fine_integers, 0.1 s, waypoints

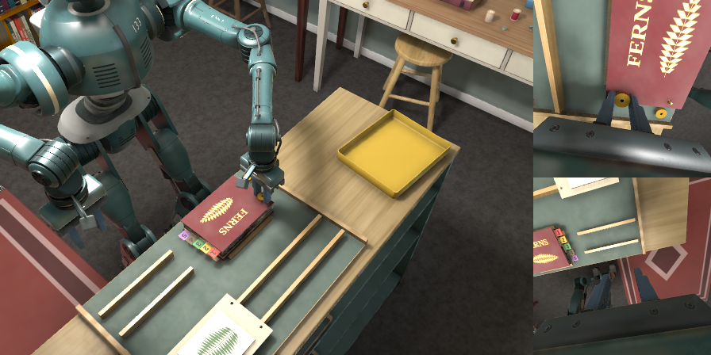R 465 -378 267, 0 1 -100, 1 -100 -1, 42. L 565 28 78, 0 0 -100, -100 10 0, 25. Base. Camera 1084 -568 1085, -42 49 -76, 76 64 0
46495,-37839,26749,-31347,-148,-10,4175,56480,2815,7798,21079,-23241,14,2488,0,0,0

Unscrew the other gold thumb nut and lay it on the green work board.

46435,-37848,26845,-31422,-6,-2,4176,56491,2786,8050,29062,-11963,-18,0,-5,-8,-7
